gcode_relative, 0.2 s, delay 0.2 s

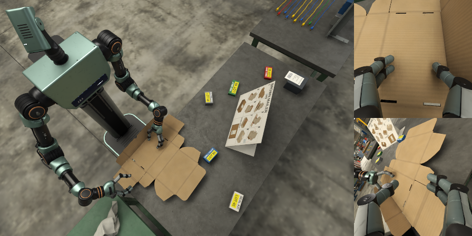R 524 -228 934, 37 77 -52, 52 -63 -57, 59, tips 0 -39 145, 12 37 146, -12 37 146. L 437 51 826, 21 -65 -73, -97 -3 -24, 80, tips 0 49 145, 12 -47 147, -12 -48 146. Base. Camera 861 -93 2093, -30 28 -91, 76 64 -6

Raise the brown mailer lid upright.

T1 G91 G1 X39.9 Y7.5 Z-11.5 A5.1 B11.0 C-8.2 S59.0
T2 G91 G1 X0.0 Y0.0 Z0.0 A0.0 B0.0 C0.0 S77.6
